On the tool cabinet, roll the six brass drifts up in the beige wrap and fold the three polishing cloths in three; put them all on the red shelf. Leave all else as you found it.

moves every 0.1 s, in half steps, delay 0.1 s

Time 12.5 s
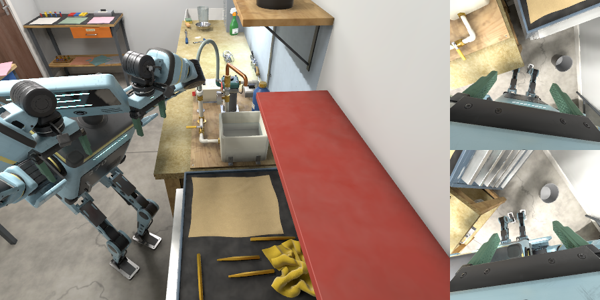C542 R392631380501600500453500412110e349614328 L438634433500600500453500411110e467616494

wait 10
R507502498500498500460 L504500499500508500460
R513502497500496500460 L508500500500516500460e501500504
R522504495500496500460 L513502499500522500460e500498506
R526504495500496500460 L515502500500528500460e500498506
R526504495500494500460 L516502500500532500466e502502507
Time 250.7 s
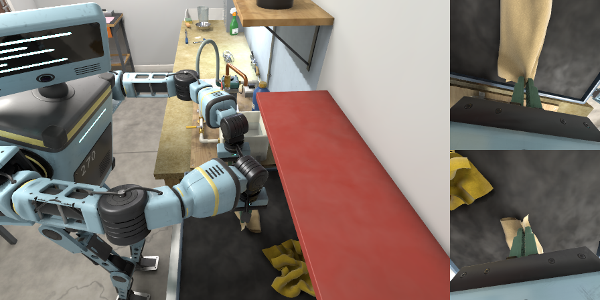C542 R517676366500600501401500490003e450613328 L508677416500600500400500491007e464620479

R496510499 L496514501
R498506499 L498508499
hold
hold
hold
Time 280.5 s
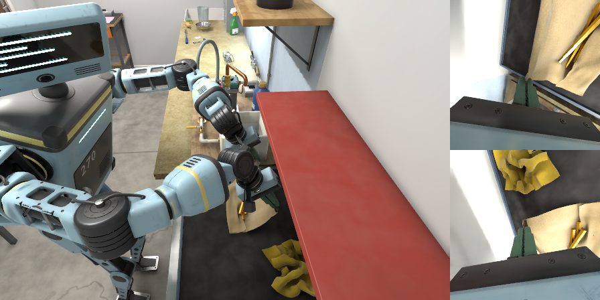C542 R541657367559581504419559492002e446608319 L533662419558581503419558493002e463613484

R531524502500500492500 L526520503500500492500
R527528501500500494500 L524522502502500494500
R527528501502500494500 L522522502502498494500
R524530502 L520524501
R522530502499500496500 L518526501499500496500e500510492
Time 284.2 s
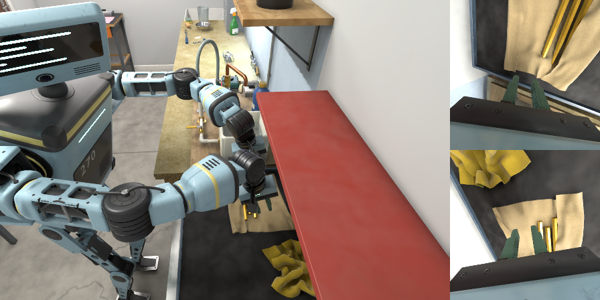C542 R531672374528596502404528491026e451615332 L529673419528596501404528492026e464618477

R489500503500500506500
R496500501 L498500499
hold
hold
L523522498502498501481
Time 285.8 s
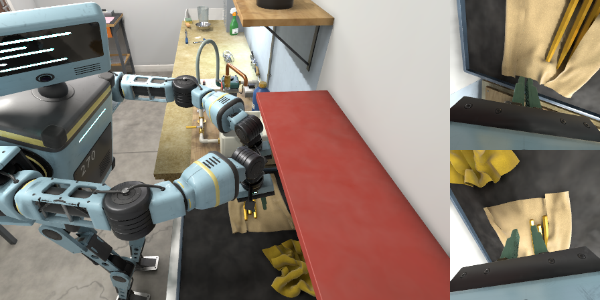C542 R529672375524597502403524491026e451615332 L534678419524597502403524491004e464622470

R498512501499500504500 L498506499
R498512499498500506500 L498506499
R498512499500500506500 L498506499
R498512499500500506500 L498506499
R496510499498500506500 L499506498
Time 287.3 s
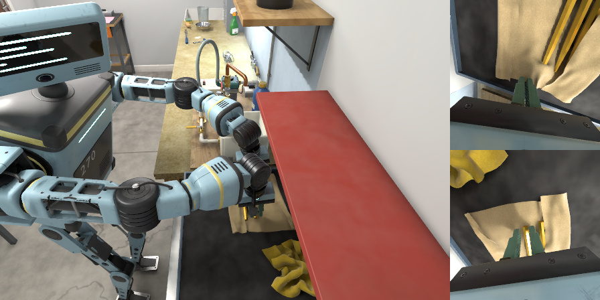C542 R528681375512599501401512491019e452621340 L532683418524597502403524491004e464624470

R499508502499500502500 L500504500
R498504499
hold
R501500498
hold
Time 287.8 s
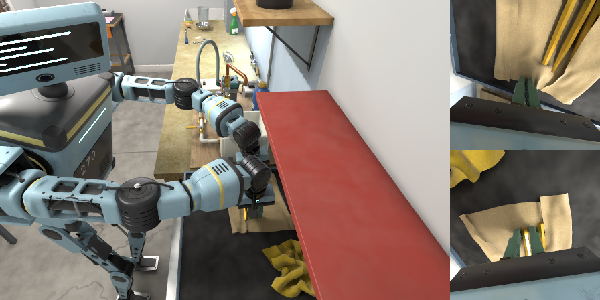C542 R527683375511599501401511491019e452622340 L532683418524597502403524491004e464625470

hold
R500502500500500500481 L500502500
L498504499
L498506499
L500504500
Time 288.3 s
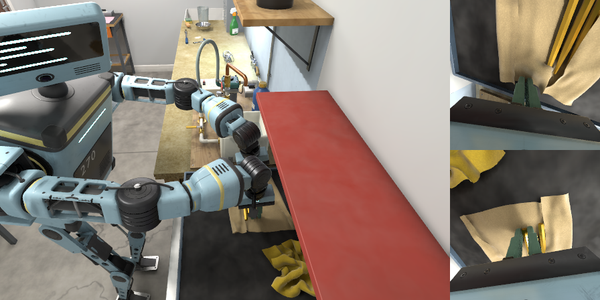C542 R528683375511599501401511491011e452622340 L532684418524597502403524491004e464625470

L502504501
L500506500
hold
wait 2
R501500498
R502500494
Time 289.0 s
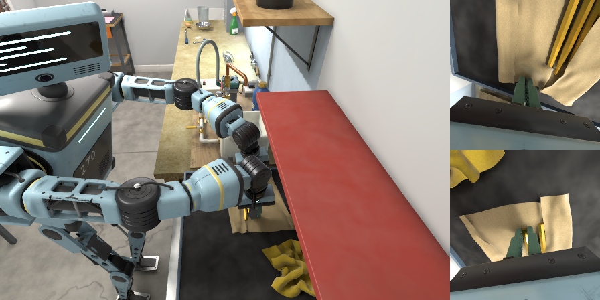C542 R527683375511599501401511491011e452622340 L532684418524597502403524491004e464625470

R501500490
R501500488
R501498488
R501498488
R502498486
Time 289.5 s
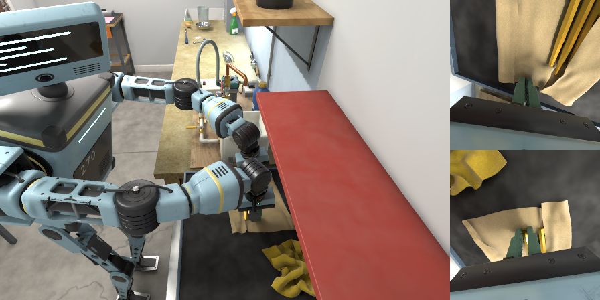C542 R527683372511599501401511491011e452622338 L532684418524597502403524491004e464625470

R502498486
R501498490
R502498492
R502500494
R501500496
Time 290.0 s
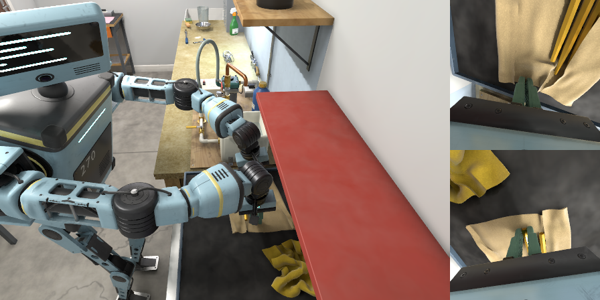C542 R528683369511599501401511491011e452622336 L532684418524597502403524491004e464625470

R501500498
hold
hold
R500498500 L499498502500500500522
L498488501
R500496500 L495474503
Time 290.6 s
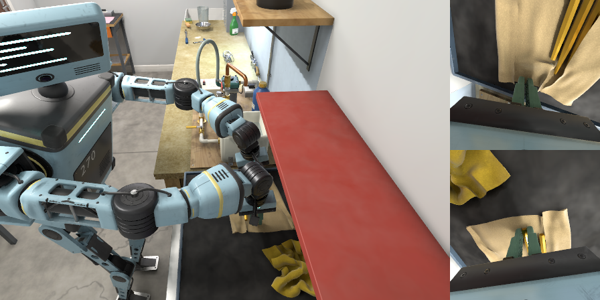C542 R528683369511599500401511491011e452622336 L532683418524597502403524491020e464625471

R500494500 L489468501499502502500
L483468502499502504500
R502496501 L475474500498500508500e500478515
R502496501 L467482501499500512500
R502496501 L463486500499500512500
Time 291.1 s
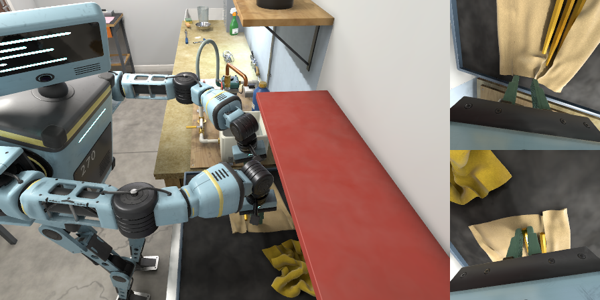C542 R528681369511599501401511491011e452621336 L526676418519598501402519492026e464620475

R500496500 L465490499499500512500
R500496500 L471492499499500510500
R500496500 L478494498500500508500
L484498500500500506500
L492498500
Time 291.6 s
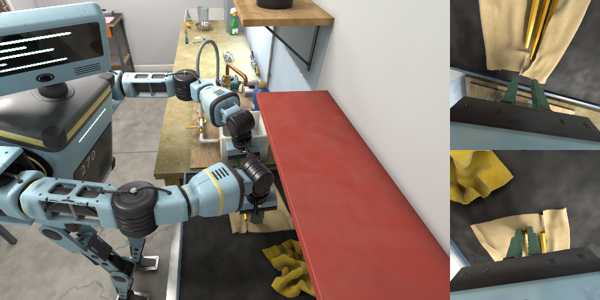C542 R528681369511599500401511491011e452621336 L519674418511599500401511492026e464619477

hold
hold
hold
L508502494492500498474
R500502500 L518502488485498496500
L527502484481498495500
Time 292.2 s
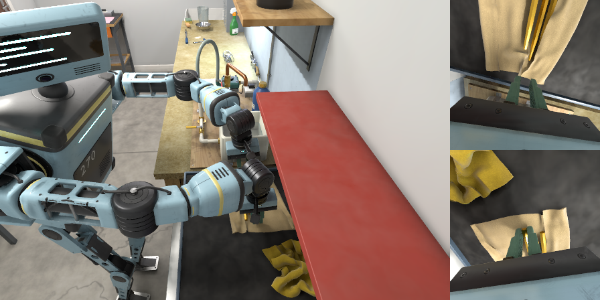C542 R528681369511599501401511491011e452621336 L521674416512599495401512491005e464620478

R500502500 L535502478475498491500
R500502500 L534502472472498490500
R500504500 L533506469472498490500
L531508463470498490500
R500502500 L528510458470498490500
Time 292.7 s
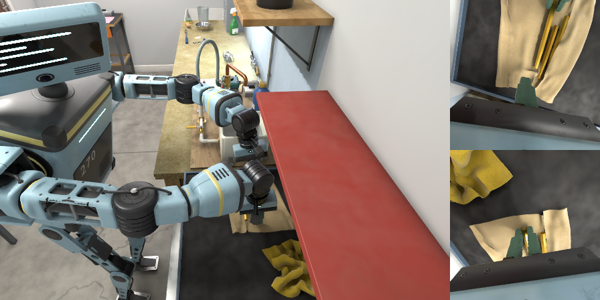C542 R528682369511599500401511491011e452621336 L530675409520593471402516485000e464626479

R500502500 L526512455470496490500
R500502500 L522514454471496492500
R500502500 L518516463477498494500
R500502500 L513516473485500494500e499514489
L507518483493500496500
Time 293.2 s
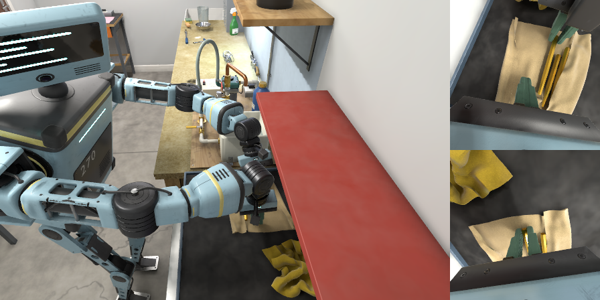C542 R528682369511599500401511491011e452622337 L535679398527583451404519479000e463633477

L503518490
L499514496
hold
hold
hold
hold
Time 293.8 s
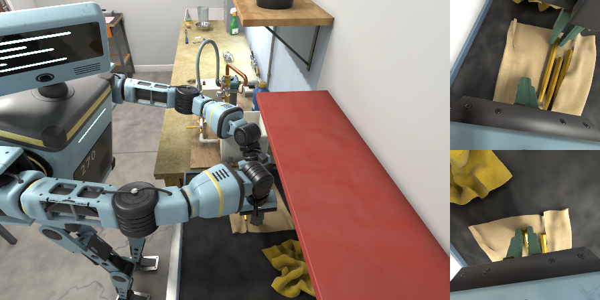C542 R528682369511599500401511491011e452622337 L536681397528582450404519479000e463634476

L500502500
L500504500
L500506500
L500504500
L500504500
L500504500
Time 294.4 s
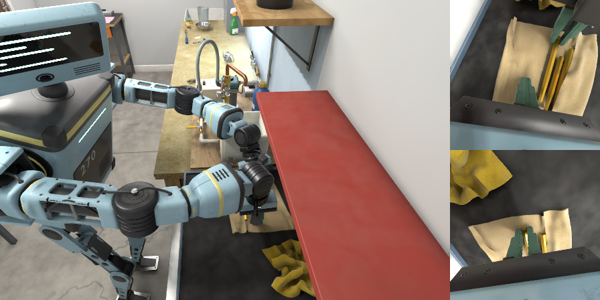C542 R528682369511599500401511491011e452622337 L536683397528582450404519479000e463635475

L499506502
hold
L500504500
L500504500
L500506500
L500508500
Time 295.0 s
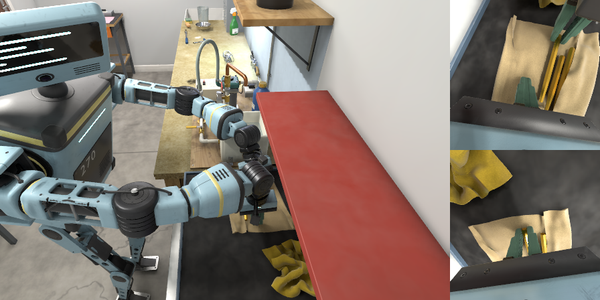C542 R528682369511599500401511491011e452622337 L536683397528582450404520479000e463635475

L500500500
hold
hold
hold
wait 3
R498500499 L500502500
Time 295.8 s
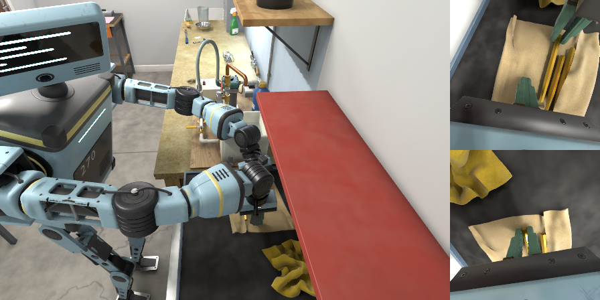C542 R528682369511599500401511491011e452622337 L536683397528582450404519479000e463635475

R496502499 L500504500
hold
hold
hold
R498500499
R494500500
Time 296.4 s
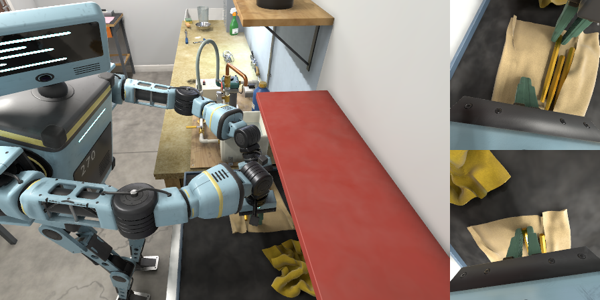C542 R528683368511599500401511491011e452622336 L536683397528582450404520479000e463635475

R492498500
R492498500
R490500499
R488500499
R488500499
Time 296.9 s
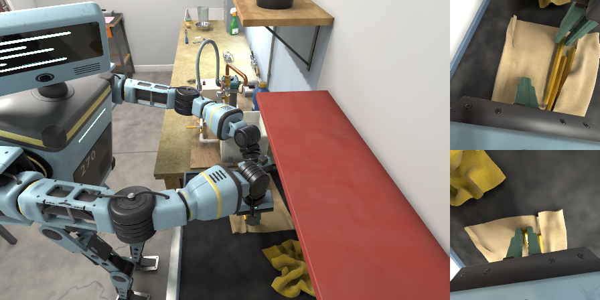C542 R525683368511599501401511491011e451621331 L536683397528582450404519479000e463635475

R488500499
R488500499
R488500499
R490500499
R492500500
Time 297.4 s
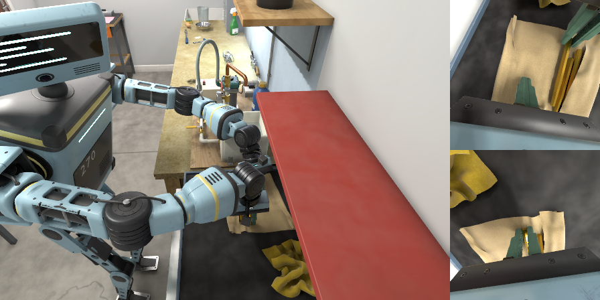C542 R522683368511599501401511491011e450620328 L536683397528582450404519479000e463635475

R494500498
R496500499
hold
hold
hold
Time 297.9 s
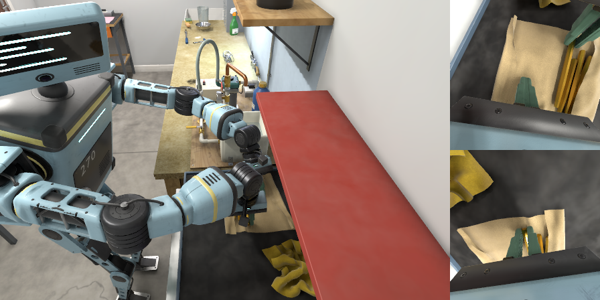C542 R521683368511599501401511491011e450620327 L536683397528582450404519479000e463635475

hold
R498496501 L497496503500500500528
R498492501 L496488509
R499490502 L494476513
R499488502 L492470516502500501500
R497486503 L485474525511500505500
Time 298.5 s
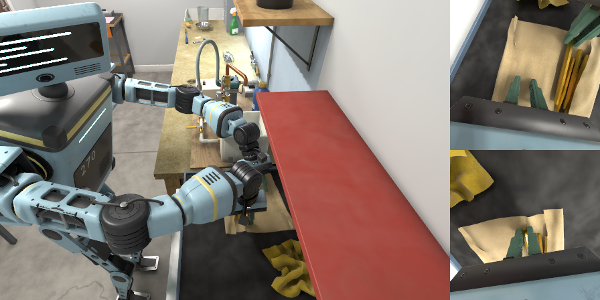C542 R521681368511599500401511491011e450619326 L535680399528582450404520479028e463633480

R497486503 L477482531520502510500
R495490505 L473486532524504511500
R492494506 L472488534524504512500
R492496508 L472488534524504512500
R492498508 L472490534526504513500
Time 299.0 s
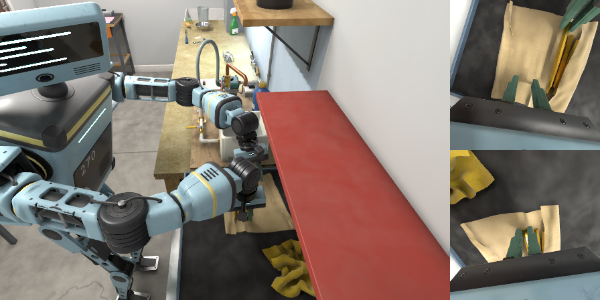C542 R519679370511599500401511491011e449618326 L528675408519592466402514484028e464626481

R491498510 L469490531526504513500
R491498510 L466492528526504513500
R491500510 L461498523524504512500
R492502508 L459502516522502512500e501482490
R493504504 L464504511520500511500e501484488
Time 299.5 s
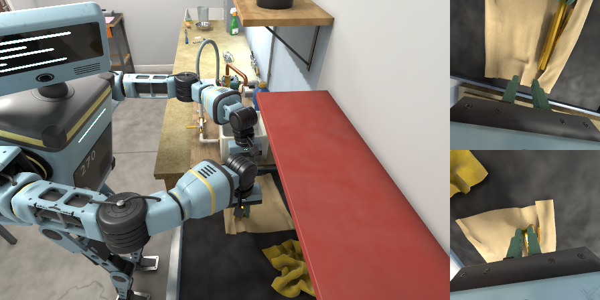C542 R517678372511599500401511491011e449617325 L519674415507599488401506490028e464621480

R495506503 L469502508516502510500
R498508501 L473504507513502507500
R502502501 L484498506509500504500
L491502504
L496502501501500502500
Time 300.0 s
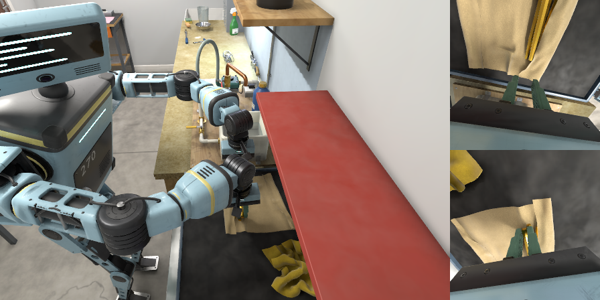C542 R516680373511599500401511491011e449618325 L512674417500600500400500491028e464620478

hold
hold
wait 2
R500502500
hold
R499502502
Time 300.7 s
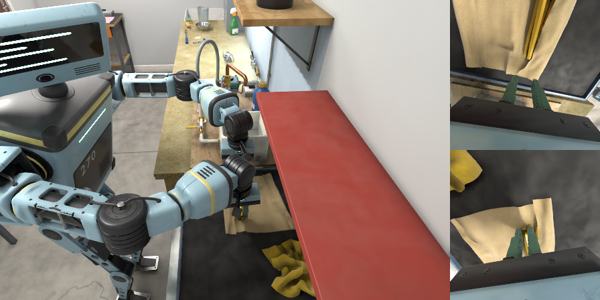C542 R516680373511599500401511491011e449618325 L512674417500600500400500491028e464620478

R499502502
R498502499
R498502499
R500502500
R500502500
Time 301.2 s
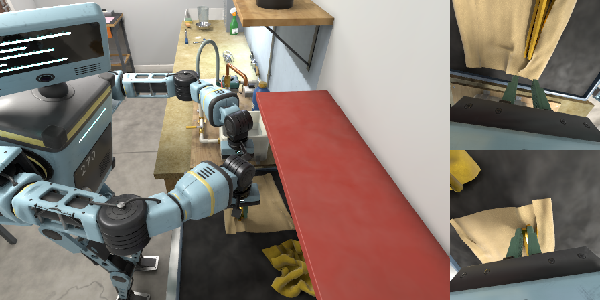C542 R516681373511599500401511491011e449618325 L512674417500600500400500491028e464620478

R500502500
R500502500
R500500500
hold
hold
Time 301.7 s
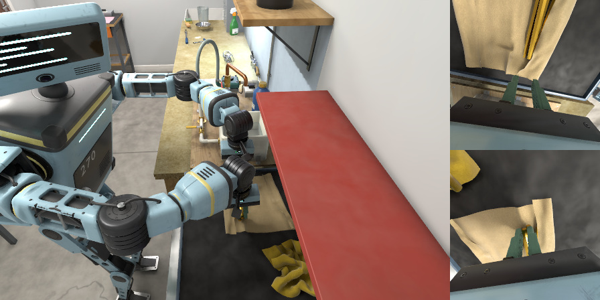C542 R516681373511599501401511491011e449618325 L512674417500600500400500491028e464620478

hold
hold
hold
R500500500500500500514
R500500500500500500509
hold
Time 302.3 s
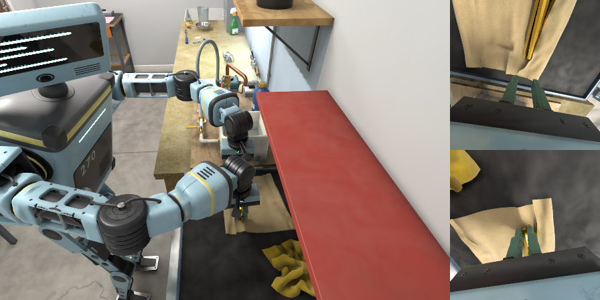C542 R516681373511599501401511491023e449618325 L512674417500600500400500491028e464620478

hold
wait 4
R501492496
R500484492
R493480488499500502500
R486482484498500506500
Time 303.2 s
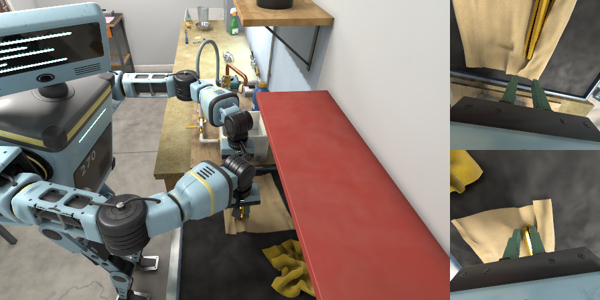C542 R516679372511599501401511491020e449617324 L512674417500600500400500491028e464620478

R478486480500500508500
R473490478499500510500
R474492481499500510500
R477494484500500508500
R483496487500500506500
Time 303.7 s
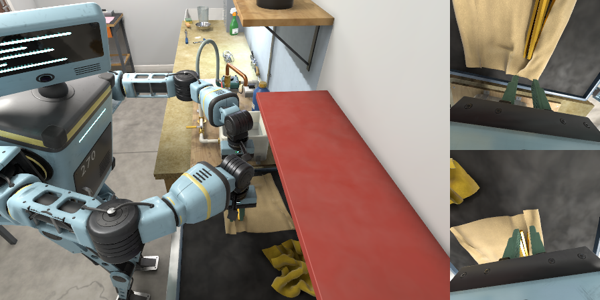C542 R510675366503600500400503491020e447615319 L512674417500600500400500491028e464620478

R487496493
R495498495499500502500
hold
hold
hold
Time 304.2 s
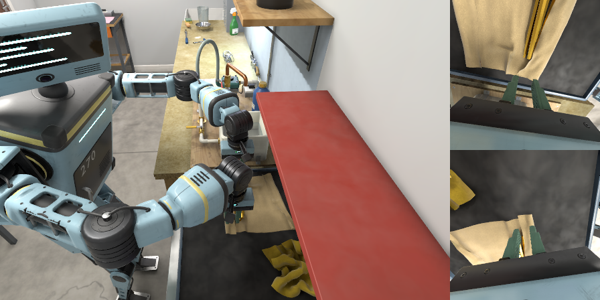C542 R508675365500600500400500491020e446615317 L512674417500600500400500491028e464620478

R499502502500500500522
R498502501
hold
hold
hold
R500506500500500500497 L500506500501500498497
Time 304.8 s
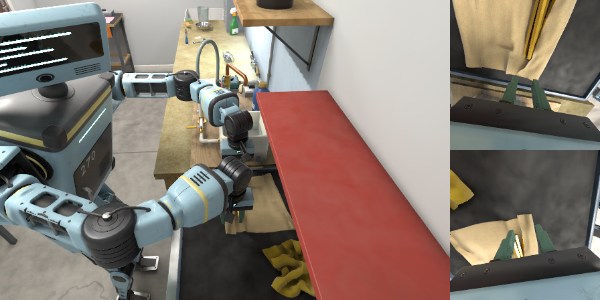C542 R507675365500600500400500491042e446615317 L512674417500600500400500491028e464620478

R499514502 L500514500
R499520502 L501524498499500496500
R499524502 L502528499500500494500
R500524500 L502530501502502494500
R500524500 L500528500501502496500
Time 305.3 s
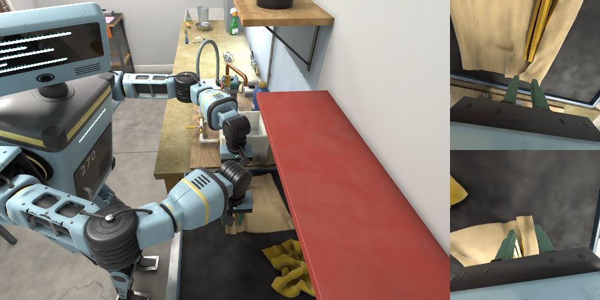C542 R507680365500600500400500491039e447618318 L512680417504600500400504491025e464623479

R500518500 L501522498
R498512499 L502514499
R500504500 L500506500501500498500
R500502500
hold
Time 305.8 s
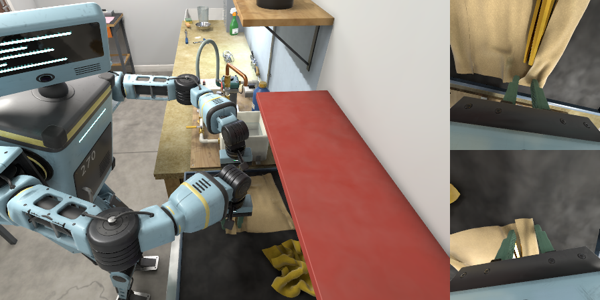C542 R507683365500600500400500491039e447619318 L512683417505600501400505492025e464625479

hold
hold
hold
L500502500
L500504500
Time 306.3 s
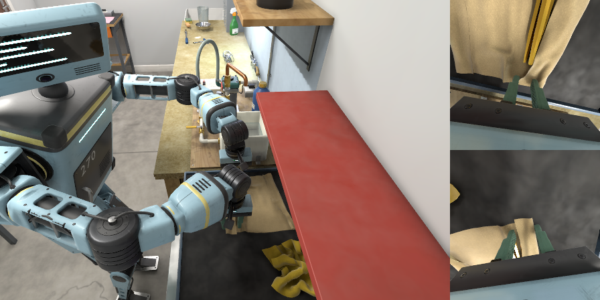C542 R507683365500600500400500491039e447619318 L512684417505600501400505492025e464625479

L500506500
hold
L500504500
hold
hold
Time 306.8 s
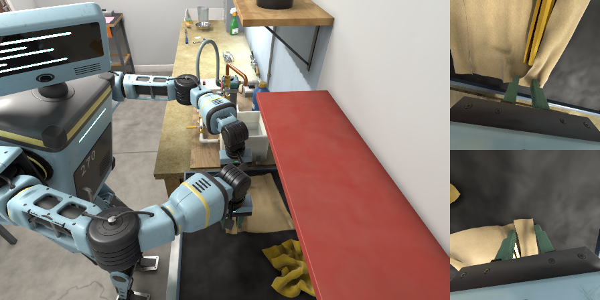C542 R507683365500600500400500491039e447619318 L512684417505600501400505492025e464625479

hold
R494500498500502500487 L502502499500500500492
R490500499 L504502499
R492500500
L502500501
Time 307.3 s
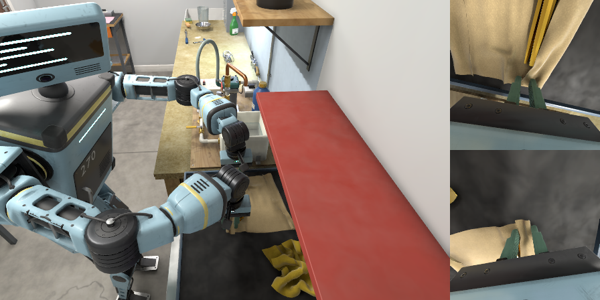C542 R506683365500600500400500492026e446619316 L513685417505600501400505492017e464625478

hold
hold
hold
R494500498502498501490 L502500501500500500492
R490500499502498501490 L504500501
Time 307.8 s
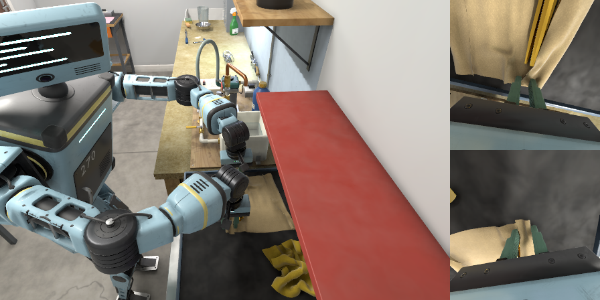C542 R505683365500600500400500491017e446619316 L513685417505600501400505492012e464625478

R492500500500500500496 L504500501
hold
hold
hold
R496500499500500500494 L502500499500500500495
R492500498500500500494 L506500500
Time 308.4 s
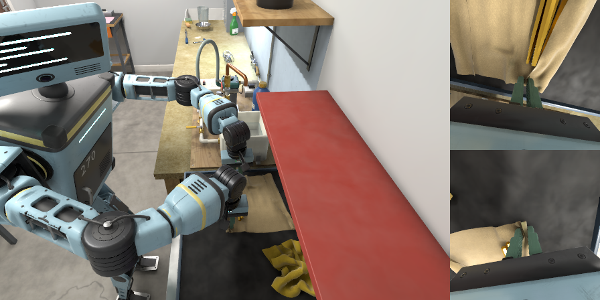C542 R504683365500600500400500491006e445619315 L513685417505600501400505492007e464625478

R494500498500500500495
hold
hold
hold
R498498499 L498494501
L494486500499498502500
